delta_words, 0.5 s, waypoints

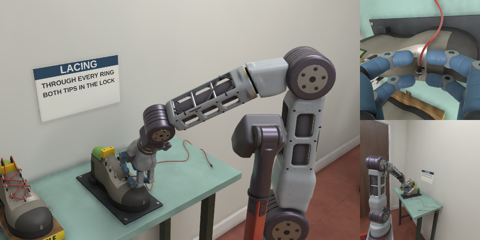R -131 603 914, -34 87 36, 53 50 -69, 14, tips 19 -15 130, 18 15 131, -18 15 131, -18 -15 130. Base. Camera 697, 1 41 91, 100 -2 0

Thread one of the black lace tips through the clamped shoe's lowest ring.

R left 3 up 2 near 5 tipaway 1 cw 3 tipright 4 open 1t500500501i500500499m500500500r500500500 B500500500
